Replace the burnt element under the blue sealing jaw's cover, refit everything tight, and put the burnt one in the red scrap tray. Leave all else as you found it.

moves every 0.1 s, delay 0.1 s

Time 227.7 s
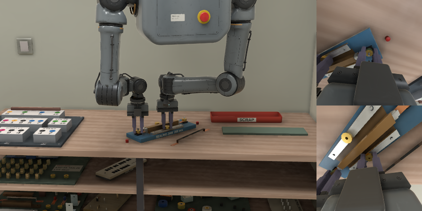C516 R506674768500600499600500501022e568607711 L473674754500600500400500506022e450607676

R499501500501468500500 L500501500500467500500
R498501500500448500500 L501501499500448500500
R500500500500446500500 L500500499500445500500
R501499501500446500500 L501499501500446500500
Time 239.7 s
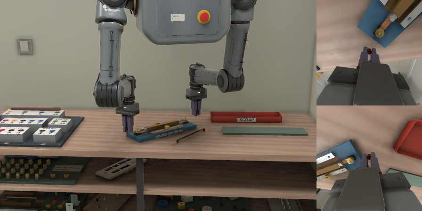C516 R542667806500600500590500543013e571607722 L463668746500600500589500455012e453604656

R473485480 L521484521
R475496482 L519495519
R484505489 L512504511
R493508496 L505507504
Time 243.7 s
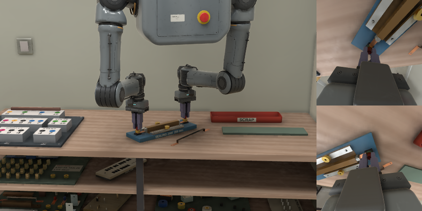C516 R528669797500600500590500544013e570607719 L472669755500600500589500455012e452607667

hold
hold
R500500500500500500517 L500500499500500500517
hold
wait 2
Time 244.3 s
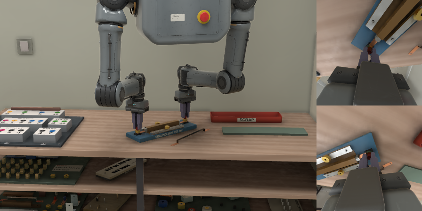C516 R528669797500600500590500544013e570607719 L472669755500600500589500455013e452607667

hold
hold
hold
hold
R501491494500506500500 L500495500500500500530
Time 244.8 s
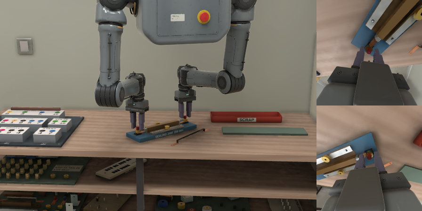C516 R528669797500600500590500544030e570607719 L472669755500600500589500455029e452607667

R503482485500514500491 L500489500
R505486468500527500500 L500484500
R507495453500540500500 L500481500
R507500446500547500500 L500481499
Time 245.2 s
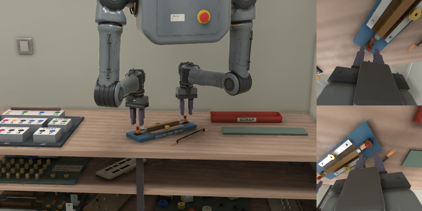C516 R530664784500600501600500506021e580608713 L472663755500600500589500455044e451606667

R507503447499547500500 L500482500
R507507452499544500500 L500486501
R506511458499538500500 L500491500
R504513472500524500500 L500496500
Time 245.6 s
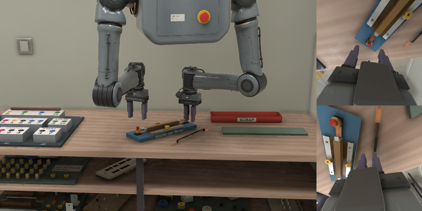C516 R533666765500600500586500449021e590606707 L472657755500600500589500455059e450606667

R501512488500510500500
R500507498500503500500
hold
hold
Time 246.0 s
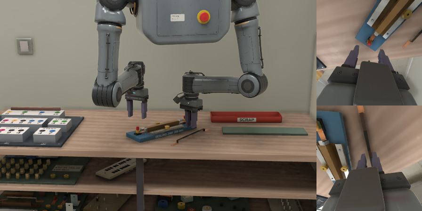C516 R533670760500600500577500436021e589606700 L472656755500600500589500455059e450606668

hold
hold
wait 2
R499509500
R499518500
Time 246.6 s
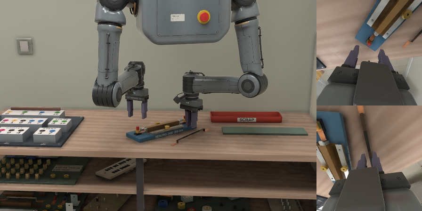C516 R534670760500600500577500436021e589606700 L472656755500600500589500455059e450606668

R499519499e470499479 L499500499
R501515499e475498484
R501511500500500500500e484499489
R501508500e491499493
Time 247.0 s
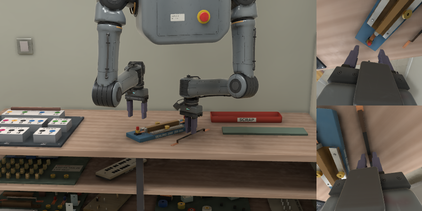C516 R533678760500600500577500436021e578606692 L472656755500600500589500455059e450606668

R500505500e496499496
hold
hold
R501499500500500500479
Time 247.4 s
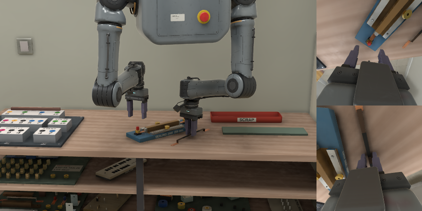C516 R533679760500600500577500436021e576605690 L472656755500600500589500455059e450606668

hold
R500500500
hold
hold
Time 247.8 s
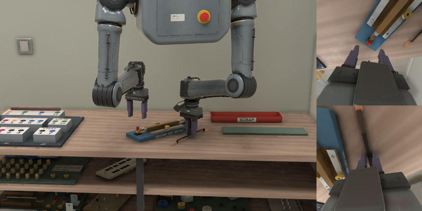C516 R533679760500600500577500436013e576605690 L472656755500600500589500455059e450606668

hold
hold
hold
R500486501
R502473502
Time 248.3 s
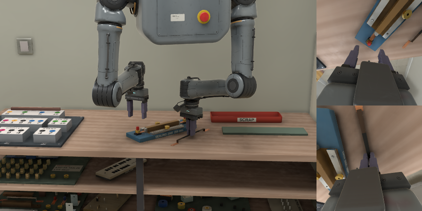C516 R533679760500600500577500436008e576605690 L472656755500600500589500455059e450606668

R514471511500504500500
R525474521499509500500
R532480528499512500500
R538486533500513500500
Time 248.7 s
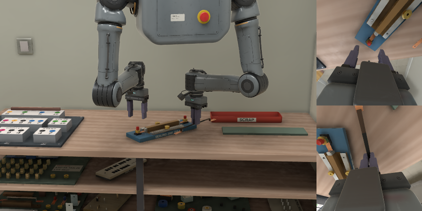C516 R541666766500600500571500430008e590606702 L472656755500600500589500455059e450606668

R540491535500514500500
R540494535500515500500
R541495536500515500500
R541496535500514499500
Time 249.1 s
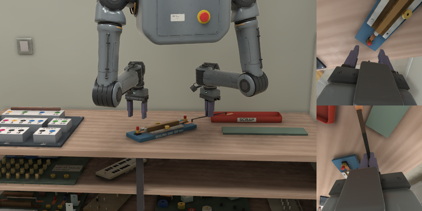C516 R561662783499600500552500414008e590606708 L472656755500600500589500455059e450606667

R541496536500514499500
R541496536500514500500
R541497535500515500500
R541498535500515499500
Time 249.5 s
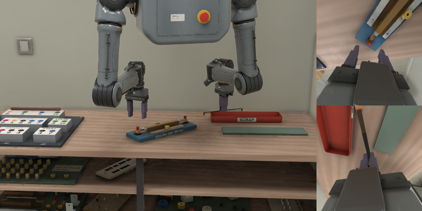C516 R576661797499600499534500406008e588607715 L472656755500600500589500455059e450606667

R541499535501514499500
R540499535501514499500
R540499535500514499500
R540499535500514500500
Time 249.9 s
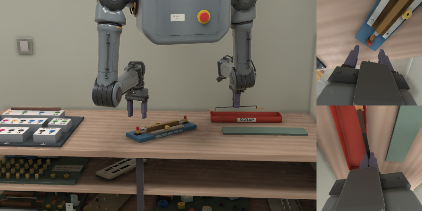C516 R594661812500600500513500401008e584605729 L472656755500600500589500455059e450606667

R534500529501512500500
R524502521501509499500
R513502511500505499500
hold
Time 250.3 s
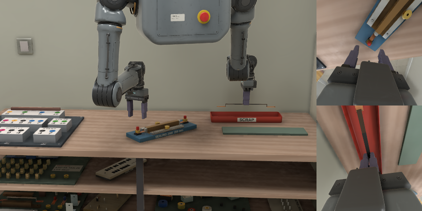C516 R607661823499600500497500400008e581600745 L472656755500600500589500455059e450606667

hold
hold
hold
hold
R501510500500499500500
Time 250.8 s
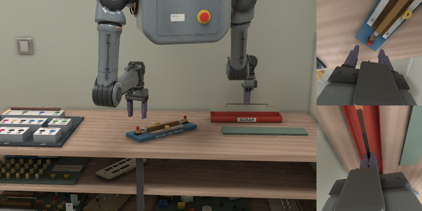C516 R608661823500600500496500400008e581600746 L472656755500600500589500455059e450606668

R501520499
R499525499501499500500
R499526500
R500524500
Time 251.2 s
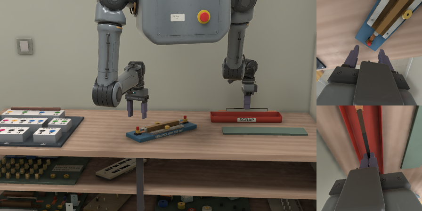C516 R608668823499600500497500400008e576599747 L472656755500600500589500455059e450606668

R500520500
R500514500
R499509500500500500516
hold
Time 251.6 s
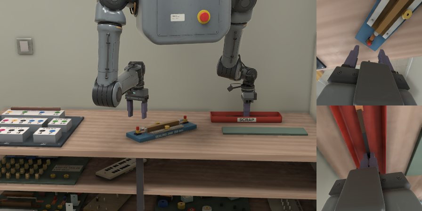C516 R608677823500600500497500400008e573598749 L472656755500600500589500455059e450606668

R500501500
hold
hold
hold
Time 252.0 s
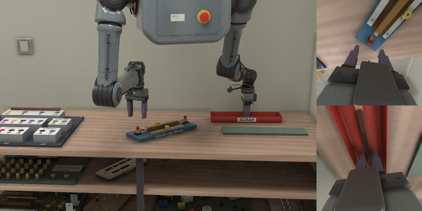C516 R608678823500600500497500400024e572598750 L472656755500600500589500455059e450606668

R501486500
R501471500500500500540
R501462500500500500540
R500459500499500500540
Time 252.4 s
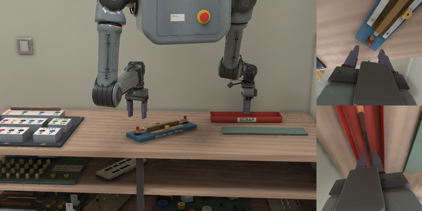C516 R608670823500600501497501400024e574599748 L472656755500600500589500455059e450606668

R500464500499500500540
R500474500500500500540
R499487499500500500529
hold
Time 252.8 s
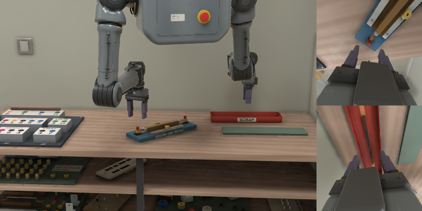C516 R608656823501600501497501400064e585600745 L472656755500600500589500455059e450606668

R500500500
hold
hold
hold
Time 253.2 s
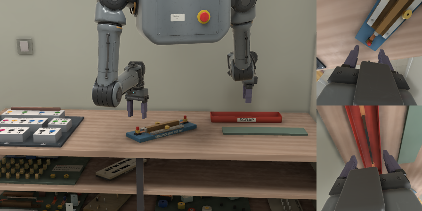C516 R608656823500600500497500400080e586600745 L472656755500600500589500455059e450606668

hold
hold
hold
hold
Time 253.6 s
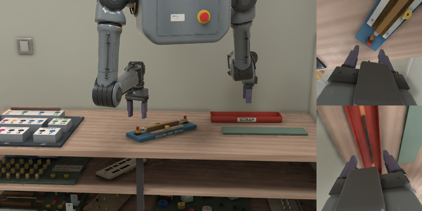C516 R608656823500600500497500400080e586600745 L472656755500600500589500455059e450606668

hold
hold
hold
hold
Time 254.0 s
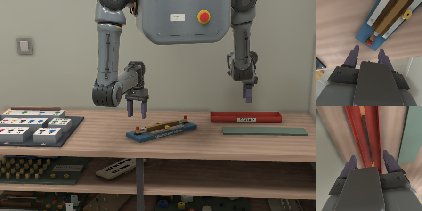C516 R608656823500600500497500400080e586600745 L472656755500600500589500455059e450606668

done
